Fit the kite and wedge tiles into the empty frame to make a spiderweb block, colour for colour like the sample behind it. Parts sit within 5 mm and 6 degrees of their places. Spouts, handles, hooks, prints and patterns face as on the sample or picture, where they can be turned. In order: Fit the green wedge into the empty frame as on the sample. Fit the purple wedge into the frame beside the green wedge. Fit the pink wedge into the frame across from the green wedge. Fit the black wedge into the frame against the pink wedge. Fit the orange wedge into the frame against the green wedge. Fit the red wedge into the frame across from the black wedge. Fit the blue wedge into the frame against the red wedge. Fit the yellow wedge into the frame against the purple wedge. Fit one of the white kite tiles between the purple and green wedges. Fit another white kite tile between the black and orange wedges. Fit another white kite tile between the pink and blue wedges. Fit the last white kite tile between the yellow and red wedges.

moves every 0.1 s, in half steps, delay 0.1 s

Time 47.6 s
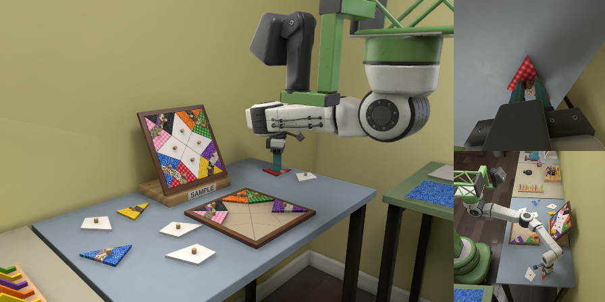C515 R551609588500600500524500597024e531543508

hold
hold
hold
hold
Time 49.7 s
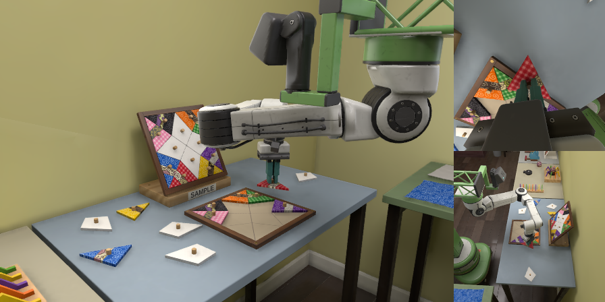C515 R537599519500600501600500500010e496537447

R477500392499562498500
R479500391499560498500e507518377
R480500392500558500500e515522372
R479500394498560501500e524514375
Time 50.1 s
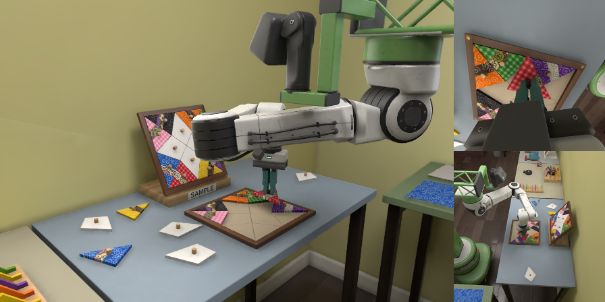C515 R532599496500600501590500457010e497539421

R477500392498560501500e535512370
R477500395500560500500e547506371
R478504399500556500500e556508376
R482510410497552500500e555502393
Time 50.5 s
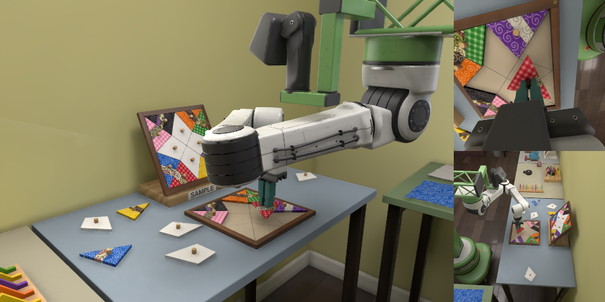C515 R527599474500600501564501423010e507541394

R487522434497538500500
R493528461500522500500
R497520484500510500500
hold
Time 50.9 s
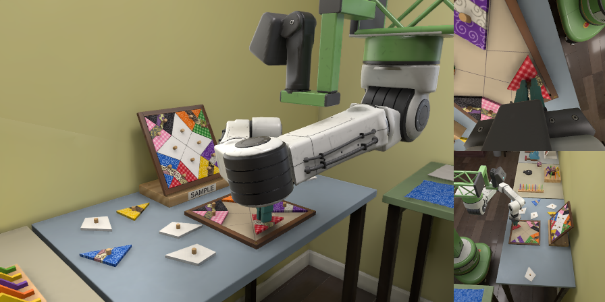C515 R526604464500600500548500412010e514542382

hold
R500500500
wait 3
R500500500
hold
hold
R500510500
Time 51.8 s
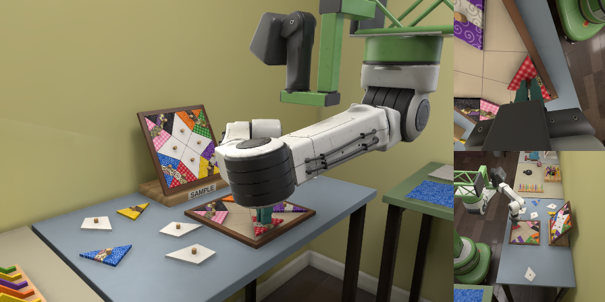C515 R525604464500600500548500412010e514542383

R500518500
R500516497
R502510496
hold
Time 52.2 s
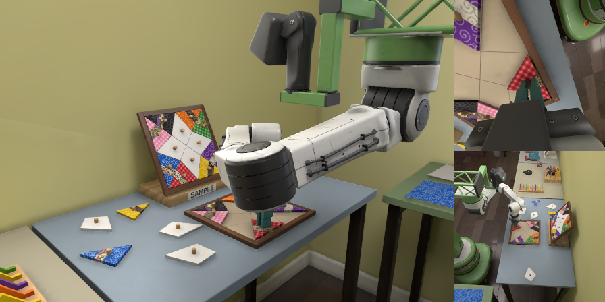C515 R525607464500600500548500412010e514544382

R502502499
hold
hold
R500500500500500500515
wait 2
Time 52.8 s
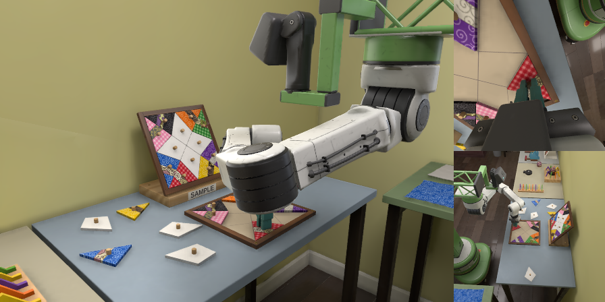C515 R526608464500600500548500412011e515544382

hold
hold
hold
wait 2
R496480498
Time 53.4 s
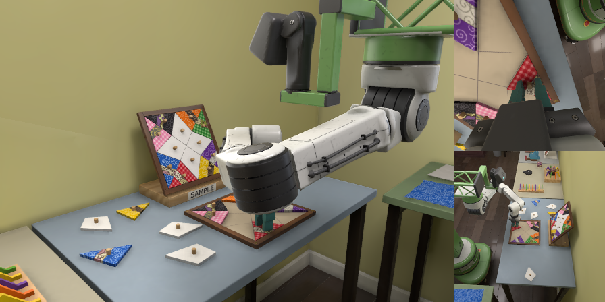C515 R526608464500600500548500412025e515544382

R488460495500496500500
R458456486500488500500
R426466477500480500500
R405482471500474500500
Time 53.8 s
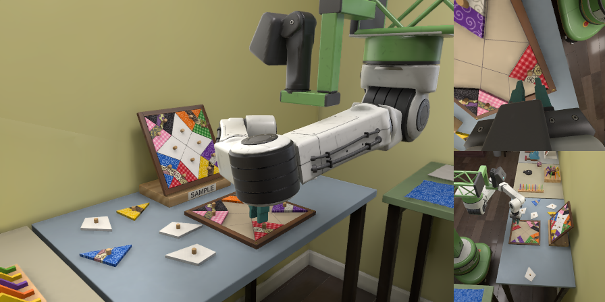C515 R517600461500600500555500416025e516539378

R397494468500472500500
R393500466500472500500
R393498466498472501500e503492495
R393500466500470503500e498492501
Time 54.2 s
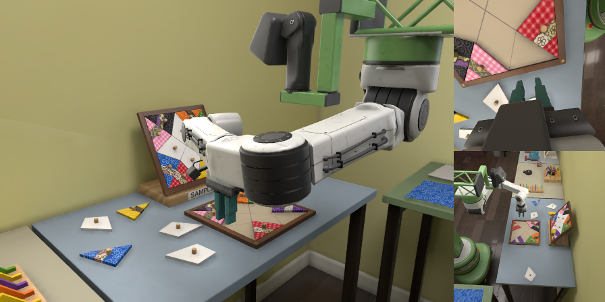C515 R495599454501600500571499429025e519538375

R392500467500470503500e494492505
R392500467500470500500e488496513
R392498467500472500500e485504519
R393498466500472503500e483512523
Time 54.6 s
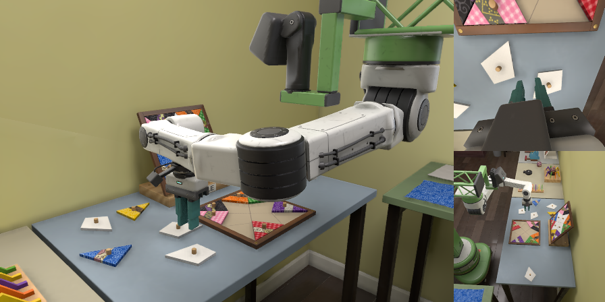C515 R472599447501600500584499446025e516537378

R393500466500470503500e480516528
R393500469498470501500e473514539
R393502469500472500500e469504546
R397502471500472503500e468504549
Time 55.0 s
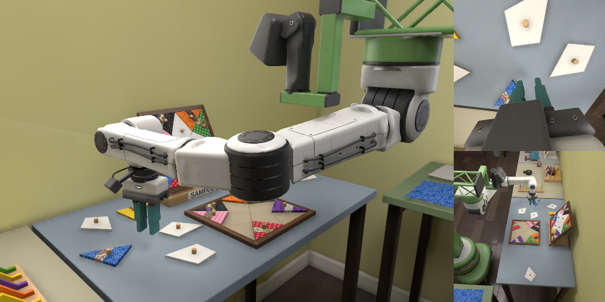C515 R449599440501600500594499465025e511540385

R405506471500474503500e470514553
R431516479498482501500
R457524487498488501500
R478518496
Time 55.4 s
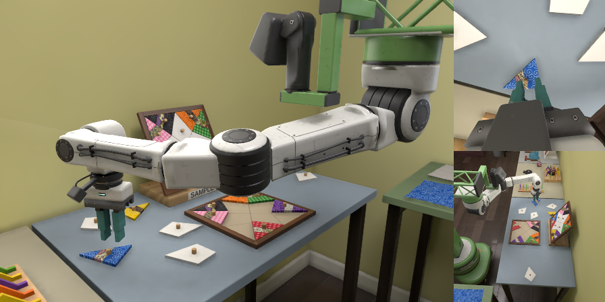C515 R434602435501600500598499479025e506542395

hold
hold
hold
hold
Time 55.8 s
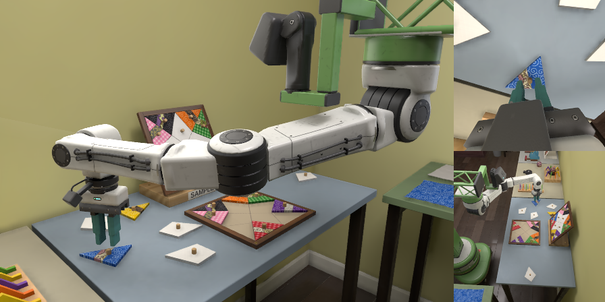C515 R433603435500600500598500480025e506542396

R502512499
R502524496
R500528497
R500526500
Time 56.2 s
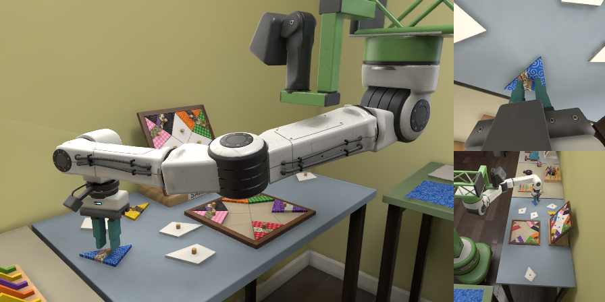C515 R433607434500600500598500480025e506544396

R501516502
hold
hold
R500500500500500500476
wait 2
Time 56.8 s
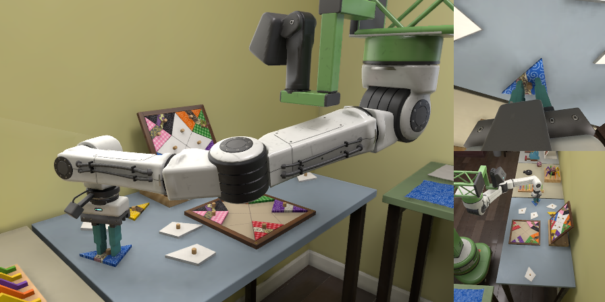C515 R433609434500600500598500480025e506546396

hold
hold
hold
hold
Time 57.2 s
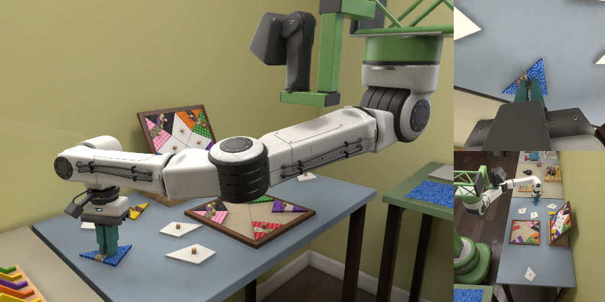C515 R433609434500600500598500480010e506546396

hold
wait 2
R503478500500498500500
R508460503500492500500
R532452512500476500500
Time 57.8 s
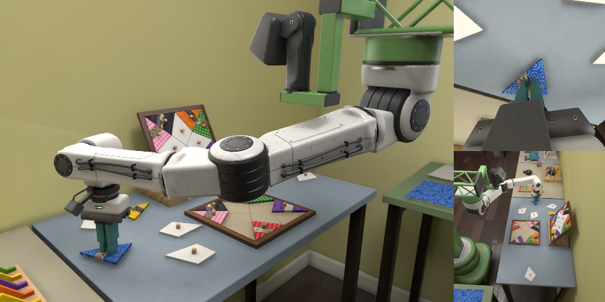C515 R434605435500600500598500482010e506544395

R559458522500458500500e518488460
R579472529502442499500e525502456
R590488533502434499500e528514459
R593498536500432497500e528520465
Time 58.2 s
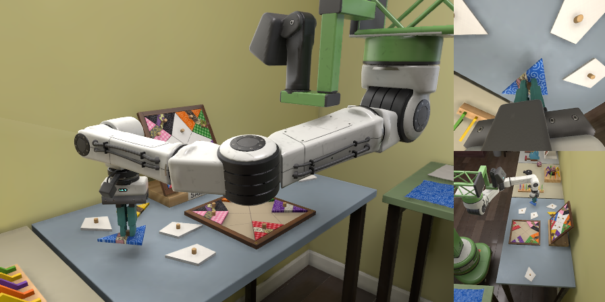C515 R449599440499600500598501520010e512544386

R595500536500432497500
R595500536500430497500
R595500536502430499500
R593500536500430500500
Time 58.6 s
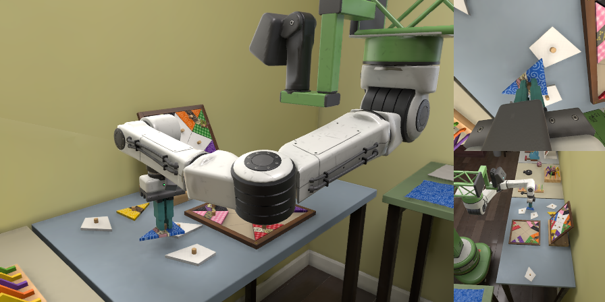C515 R468599448499600500576500565010e517550381

R594500537500430500500e512510489
R594500537500430497500e505496493
R594500537500430497500e501486492
R594500537502430499500e499490498
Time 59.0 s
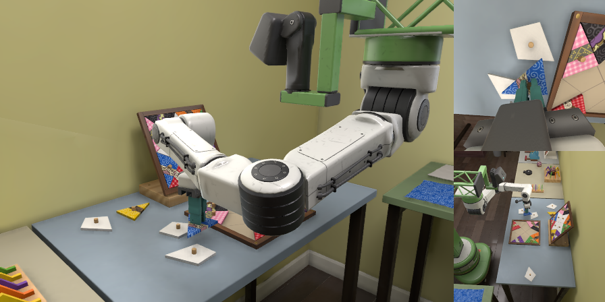C515 R488599455499600500535500594010e518550379

R594500534502432499500e497500505
R588506534502436499500e491492508
R580512531502442499500e489496515
R559520522500456497500
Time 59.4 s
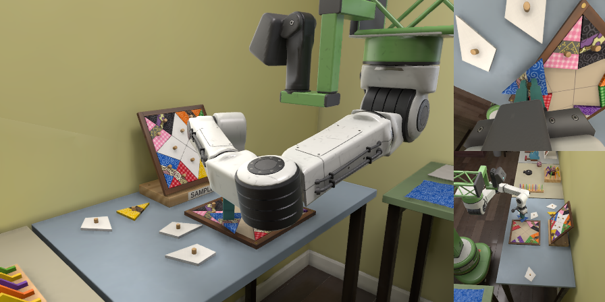C515 R506600462499600500489500599010e517549381

R536528514500474497500
R514522507500488500500
R504508502
hold
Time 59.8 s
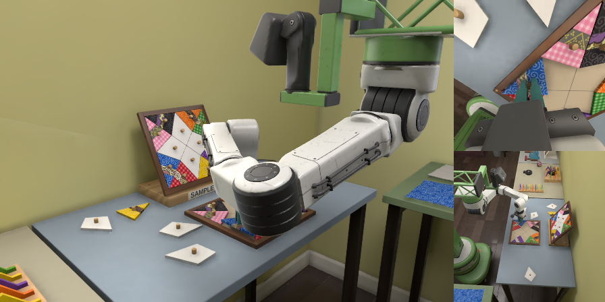C515 R511604464500600500477500597010e517553382

hold
R502508499
R502516499
R503516497
R502512496
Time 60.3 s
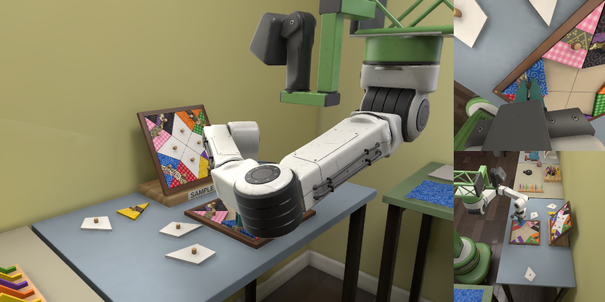C515 R511607464500600500477500597010e518554382

hold
hold
hold
R500500500500498500515
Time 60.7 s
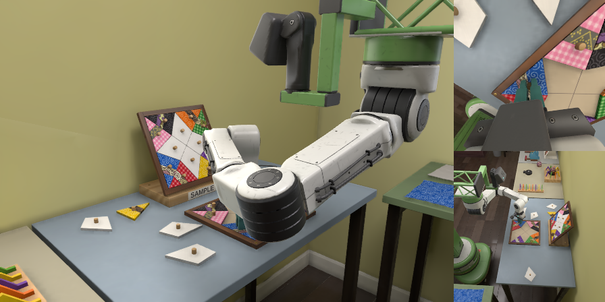C515 R511608463500600500477500597010e518555381

hold
R500500500500500500500
hold
hold
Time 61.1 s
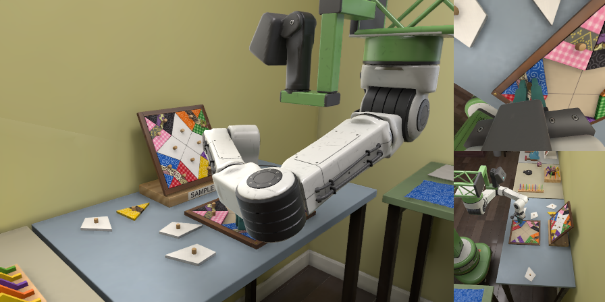C515 R511608463500600500476500597021e518555381

hold
hold
hold
R497478503
R488458505
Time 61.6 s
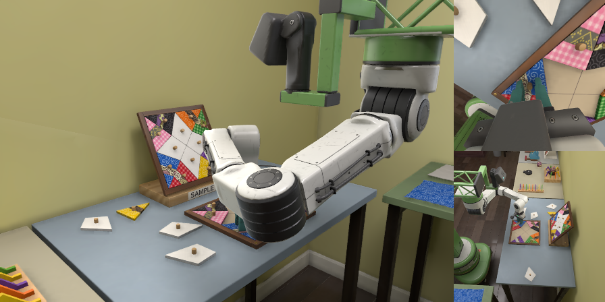C515 R511606464500600500476500597025e518554382

R458456513500502500500
R428468524500506500500
R406482529500506500500e465472542
R395492529500506500500e466474540
